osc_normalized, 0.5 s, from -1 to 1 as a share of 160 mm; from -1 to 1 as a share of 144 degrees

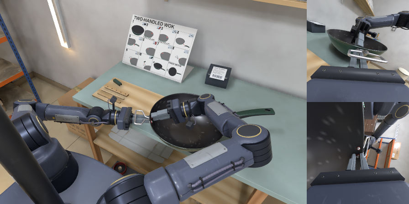R 457 -32 84, -44 82 -35, -30 23 92, 13. L 440 -4 67, 45 -89 -1, -87 -45 19, 7. Base. Camera -97 -351 746, 64 38 -67, 51 -86 0

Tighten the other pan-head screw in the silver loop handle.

[-0.001, 0.000, 0.002, -0.005, 0.013, -0.003, 0.89, 0.000, 0.000, 0.000, 0.000, 0.000, 0.000, 0.92, 0.000, 0.000, 0.000]
